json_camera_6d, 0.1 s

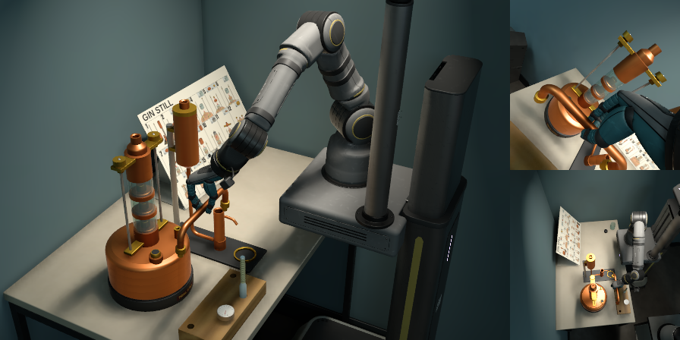R -116 81 1451, 0 85 52, -91 -22 36, 9, tips 13 24 104, 17 46 105, 4 45 106. Base. Camera 1841, 0 -85 -53
{"arm": {"position": [-0.116, 0.081, 1.451], "rotation": [-0.421, 0.470, -0.776, -0.907, -0.221, 0.358], "gripper": 0.009, "thumb": [0.013, 0.024, 0.104], "index": [0.017, 0.046, 0.105], "middle": [0.004, 0.045, 0.106]}, "base": [0.000, 0.000, 0.000]}

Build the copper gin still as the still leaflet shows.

{"arm": {"position": [-0.127, 0.010, 1.436], "rotation": [-0.407, 0.472, -0.782, -0.913, -0.213, 0.347], "gripper": 0.000, "thumb": [0.014, 0.036, 0.101], "index": [0.017, 0.039, 0.103], "middle": [0.004, 0.040, 0.103]}, "base": [0.000, 0.000, 0.000]}
